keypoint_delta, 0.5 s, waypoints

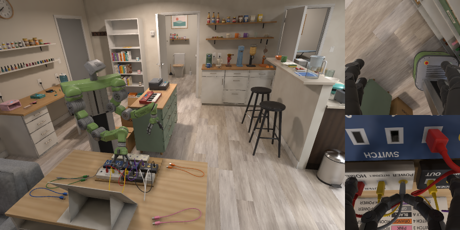R -412 915 1080, -8 86 -50, 99 0 -17, 126, tips 18 -83 142, 18 82 143, -18 8 144, -18 -10 145. L -202 922 1615, 0 100 0, -80 0 -60, 126, tips 18 74 147, 18 -74 147, -18 -74 147, -18 74 147. Base. Camera 1775, -2 43 90, 100 4 0

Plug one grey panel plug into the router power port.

R501503496t500500500i500500500m500487494r500513494 L500500500500500500500500500 B500500500
